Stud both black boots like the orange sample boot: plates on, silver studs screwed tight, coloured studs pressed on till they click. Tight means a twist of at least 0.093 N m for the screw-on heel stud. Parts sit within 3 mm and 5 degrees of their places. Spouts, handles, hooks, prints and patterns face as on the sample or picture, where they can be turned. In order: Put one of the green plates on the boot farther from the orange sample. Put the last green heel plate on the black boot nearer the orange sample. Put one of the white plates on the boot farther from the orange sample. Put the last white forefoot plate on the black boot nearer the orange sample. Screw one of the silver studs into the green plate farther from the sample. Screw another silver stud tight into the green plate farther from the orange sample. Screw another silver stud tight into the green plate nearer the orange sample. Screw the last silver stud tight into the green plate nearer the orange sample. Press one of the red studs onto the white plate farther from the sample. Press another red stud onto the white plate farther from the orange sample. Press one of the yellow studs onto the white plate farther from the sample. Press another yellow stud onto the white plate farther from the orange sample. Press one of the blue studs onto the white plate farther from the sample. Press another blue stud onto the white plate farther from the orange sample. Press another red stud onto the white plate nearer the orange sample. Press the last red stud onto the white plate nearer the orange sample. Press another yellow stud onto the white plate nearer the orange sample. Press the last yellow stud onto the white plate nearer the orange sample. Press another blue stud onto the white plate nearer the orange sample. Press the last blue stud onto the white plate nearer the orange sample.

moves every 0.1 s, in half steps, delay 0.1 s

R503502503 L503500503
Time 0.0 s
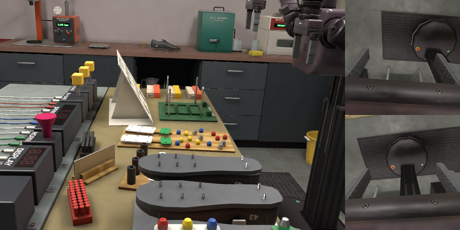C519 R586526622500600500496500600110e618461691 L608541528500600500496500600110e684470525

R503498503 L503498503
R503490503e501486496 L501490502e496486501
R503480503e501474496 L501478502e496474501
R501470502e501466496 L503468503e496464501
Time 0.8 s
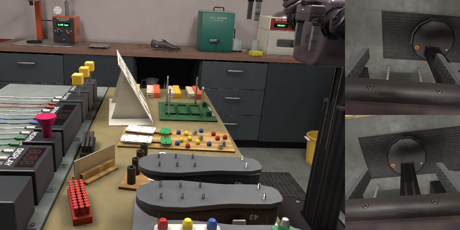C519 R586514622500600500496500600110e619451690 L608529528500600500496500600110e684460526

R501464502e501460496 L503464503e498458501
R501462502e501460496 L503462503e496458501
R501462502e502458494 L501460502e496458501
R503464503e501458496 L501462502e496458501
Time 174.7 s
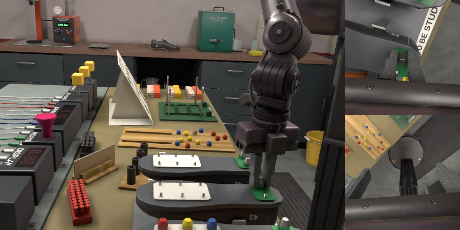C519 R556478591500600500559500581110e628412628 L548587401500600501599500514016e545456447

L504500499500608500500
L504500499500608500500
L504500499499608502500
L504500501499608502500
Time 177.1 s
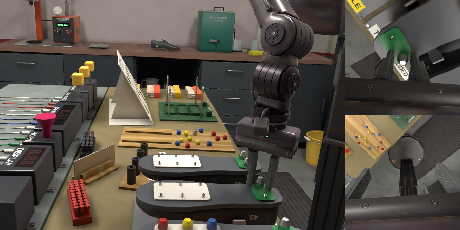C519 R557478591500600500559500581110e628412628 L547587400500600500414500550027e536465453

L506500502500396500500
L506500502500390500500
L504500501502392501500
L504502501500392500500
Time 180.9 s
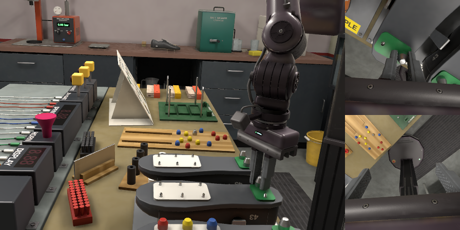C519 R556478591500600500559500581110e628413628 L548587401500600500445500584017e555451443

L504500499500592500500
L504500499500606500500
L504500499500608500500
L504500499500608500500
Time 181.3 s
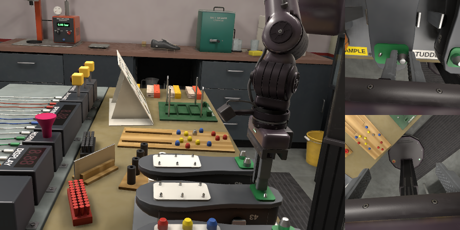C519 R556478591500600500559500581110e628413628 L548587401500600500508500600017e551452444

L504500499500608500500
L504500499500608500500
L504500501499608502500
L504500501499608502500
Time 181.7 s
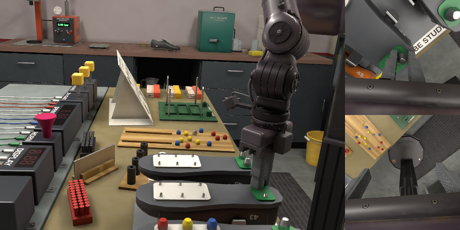C519 R557478591500600500559500581110e628413628 L548587401500600500579500561017e547455446

L504500501500610500500
L504500501500608500500
L504500501499608502500
L504500499499608502500
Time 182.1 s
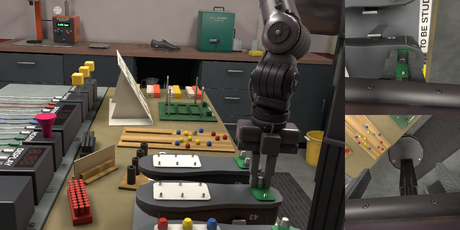C519 R557478591500600500559500581110e628413628 L548587401500600500598500482017e544456448

L504500499500608500500
L504500499500608500500
L504500501499608502500
L504500501499608502500
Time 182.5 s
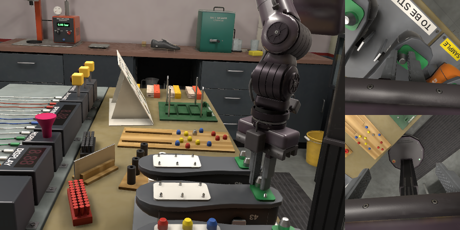C519 R556478591500600500559500581110e628413628 L548587401500600500553500415017e542458449

L504500499500608500500
L504500499500608500500
L504500499500610500500
L504500499500610500500
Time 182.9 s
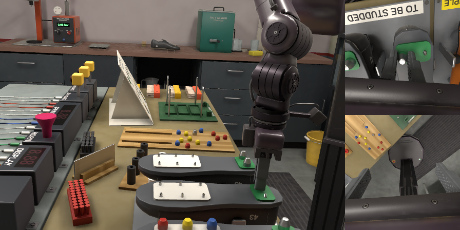C519 R557478591500600500559500581110e628413628 L547587401500600500473500404017e540460450

L504500499500608500500
L504500499500608500500
L504500499500608500500
L504500499500608500500
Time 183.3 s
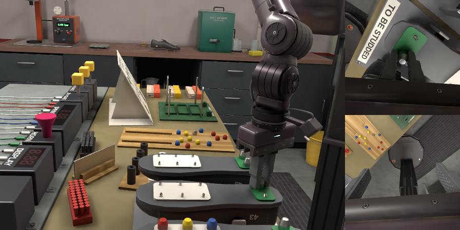C519 R557478591500600500559500581110e628412628 L548587401500600500410500456017e538462452

L504500499500608500500
L504500499499608502500
L504500499499600502510
L504500499500562500500
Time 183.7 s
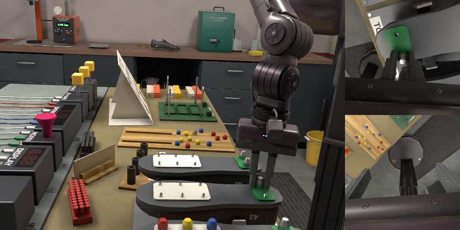C519 R556478591500600500559500581110e628412628 L548587401500600500407500536017e536464453

L504500499500522500500
hold
hold
hold
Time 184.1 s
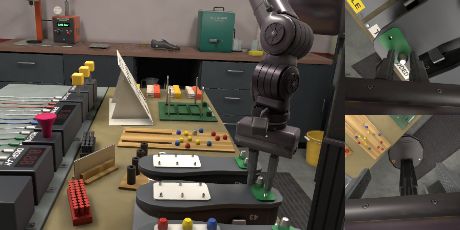C519 R557478591500600500559500581110e628412628 L548587400500600500415500553027e536465453

L503502503499492502500
L503500503500454500500
L505500503500412500500
L503500503500394500500
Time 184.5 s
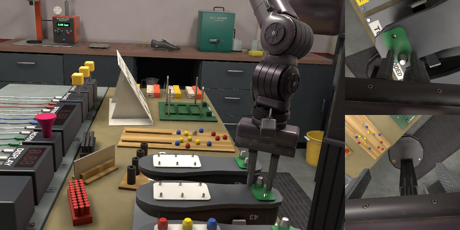C519 R556478591500600500559500581110e628413628 L547587400500600500405500530027e536464453

L504500501500392500500
L504500499499392502500
L506502502499392502500
L504502501502392501500
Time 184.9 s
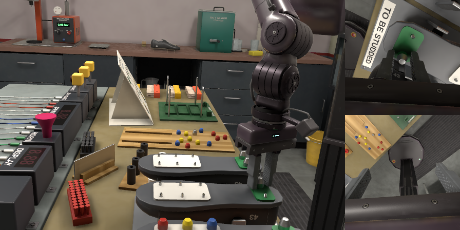C519 R557478591500600500559500581110e628413628 L548587400500600499414499449027e538462452

L504500499502392501500
L504500501500392500500
L503500503500392500500e502496499
L504500501500392500500
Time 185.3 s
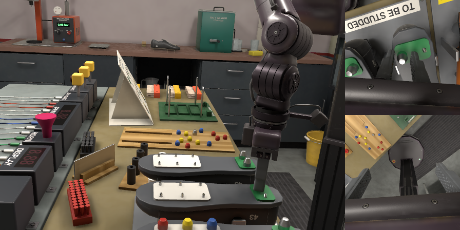C519 R557478591500600500559500581110e628413628 L547587401500600500480500402027e540460450

L504500499500394500500
L504502501500394500500
L504502501500392500500
L504500501499392502500
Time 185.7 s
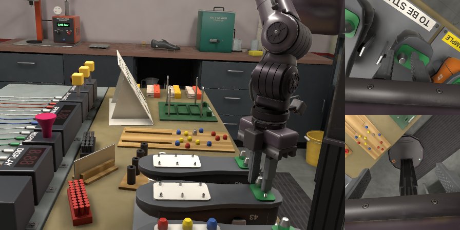C519 R556478591500600500559500581110e628412628 L548587401500600500559500419027e541459450

L504500499500392500500
L504500501500392500500
L504500501500392500500
L506500502500392500500
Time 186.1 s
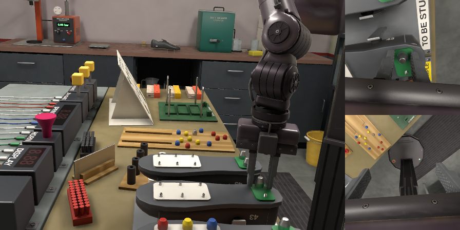C519 R557478591500600500559500581110e628412628 L547586400500600500599500490027e543457448

L506502500500392500500
L504502501500392500500
L502502501500392500500
L504500499500392500500
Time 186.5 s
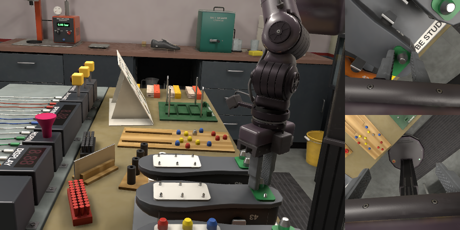C519 R557478591500600500559500581110e628412628 L548587401500600500574500567027e546455447

L504500499500394500500
L504502501500394500500
L504502501499392502500
L504500501499392502500
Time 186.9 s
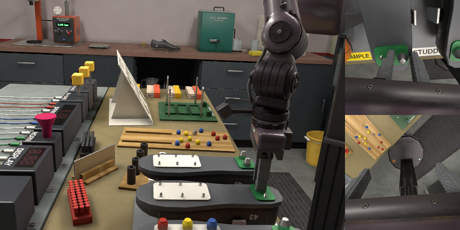C519 R557478591500600500559500581110e628412628 L547587401500600500501500600027e550453445

L504500501500400500500e510504492
L506502502502438501500
L504502499500480500500
L502500499500498500500
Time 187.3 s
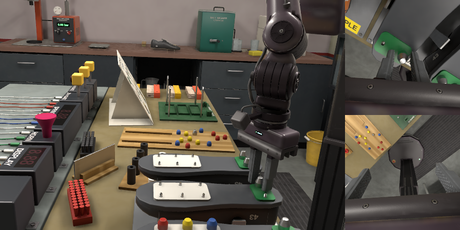C519 R557478591500600500559500581110e628412628 L548587401500600500445500583027e554451443

L504500501500500500473
hold
hold
hold
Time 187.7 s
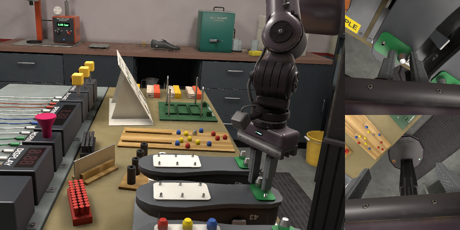C519 R556478591500600500559500581110e628412628 L548586401500600500444500583018e554451443

hold
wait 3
L504502499500548500500
L504502499500594500500
L504502499500606500500
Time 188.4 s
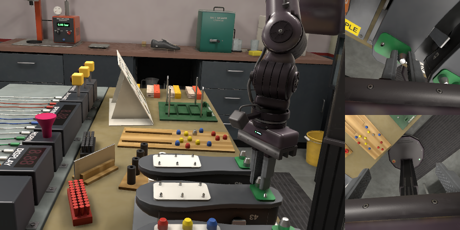C519 R557478591500600500559500581110e628412628 L548586401500600500458500591016e553452443

L504502499500608500500
L504502499500610500500
L504502501500608500500
L504502501500608500500
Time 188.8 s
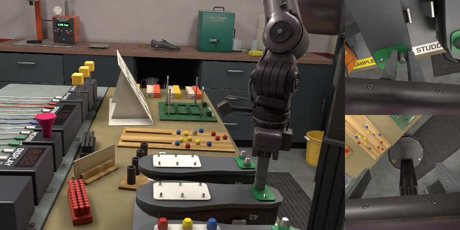C519 R556478591500600500559500581110e628412628 L548587401500600500538500592016e549454445

L504502501500608500500
L504502501500608500500
L504502501498608499500
L504502501498608499500
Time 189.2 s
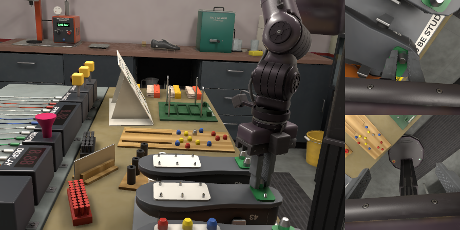C519 R557478591500600500559500581110e628412628 L548587401500600500594500534016e545456447

L504502501500608500500
L504502501500608500500
L504502501500608500500
L504502501500608500500
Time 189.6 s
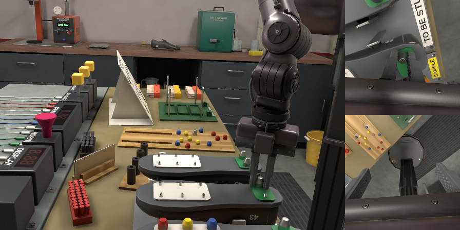C519 R557478591500600500559500581110e628412628 L547587400500600500588500453016e542458449

L504502501500608500500
L504502499500608500500
L504502499500610500500
L504502499500610500500
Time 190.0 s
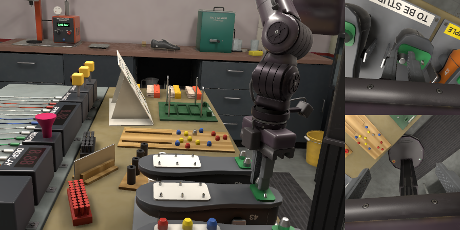C519 R557478591500600500559500581110e628412628 L547587401500600500524500403016e540460450

L504502499498608499500
L504502499498608499500
L504502499500608500500
L504502499500608500500
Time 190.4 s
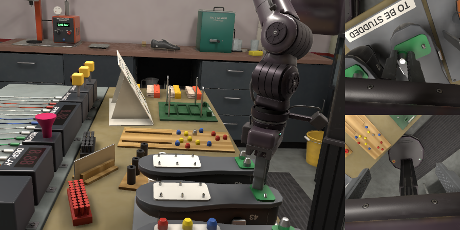C519 R557478591500600500559500581110e628412628 L547587401500600500444500417016e539461451

L504502499500608500500
L504502499500610500500
L504502499500608500500
L504502499500608500500
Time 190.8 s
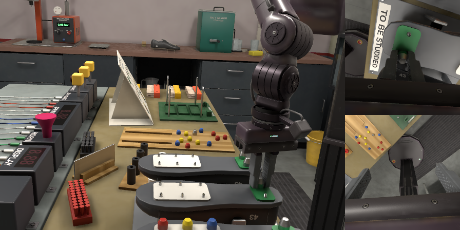C519 R557478591500600500559500581110e628412628 L548587401500600500401500486016e537463452

L504502499499600502511
L504502499499562502500
L504502499500522500500
hold
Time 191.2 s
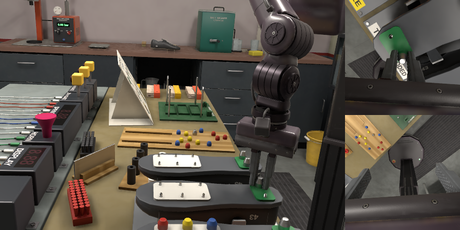C519 R556478591500600500559500581110e628412628 L548587401500600500414500551016e536465453

hold
hold
L503500503500492500500
L503498503500452500500
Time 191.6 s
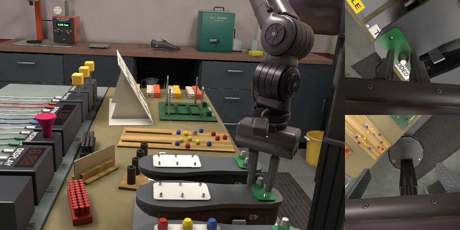C519 R557478591500600500559500581110e628412628 L548587400500600500415500553027e536465453

L503498503500412500500
L506500502500396500500
L506502500500392500500
L504502501499392502500
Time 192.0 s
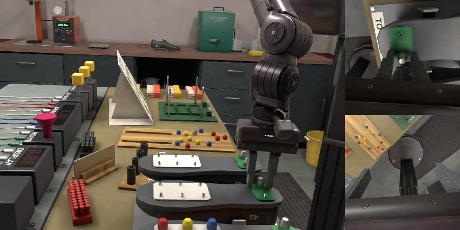C519 R556478591500600500559500581110e628412628 L548586400500600500400500499027e537463452

L504500501500392500500
L504500501500392500500
L504500501500392500500
L504500501499392502500
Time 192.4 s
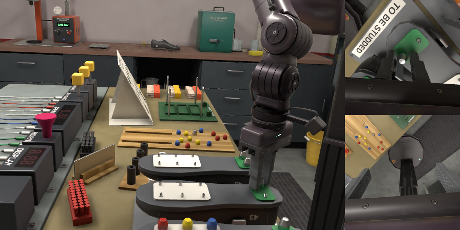C519 R557478591500600500559500581110e628412628 L548587400500600500433500425027e538461451

L504500501499392502500
L504500501500392500500
L504502501502392501500
L504502499500392500500e505500495
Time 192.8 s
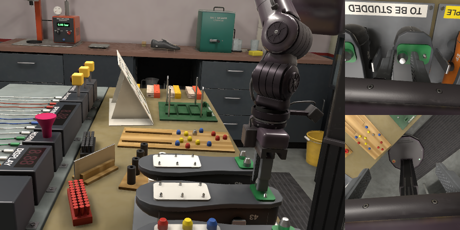C519 R557478591500600500559500581110e628412628 L548586401500600500511500401027e540459450

L504500499500392500500
L504500501500392500500
L504502501500392500500
L504500501499392502500
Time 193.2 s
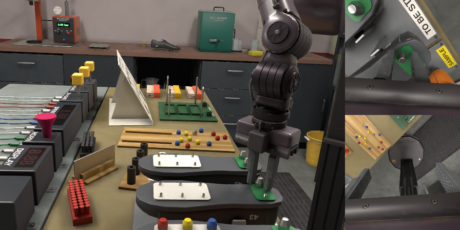C519 R556478591500600500559500581110e628412628 L548587400500600500581500442027e542458449

L506500502500394500500
L504502501500392500500
L504502499500392500500
L504500501500392500500
